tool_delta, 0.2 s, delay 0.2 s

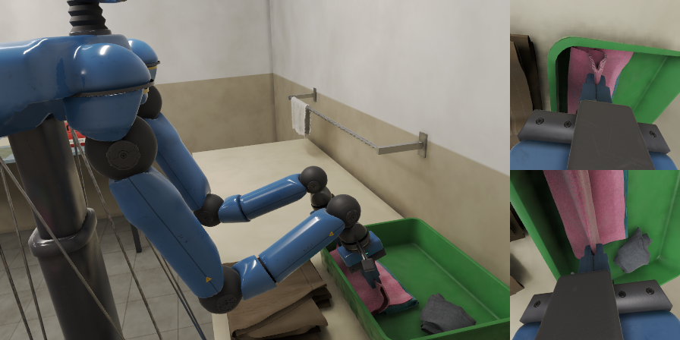R 250 610 766, 36 93 8, 91 -37 20, 5. L 210 609 955, 36 93 8, 91 -37 19, 5. Base. Camera 702, -3 36 93, 100 7 0

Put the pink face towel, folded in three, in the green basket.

R499516524504499500495 L502516524504500499499 B500500500
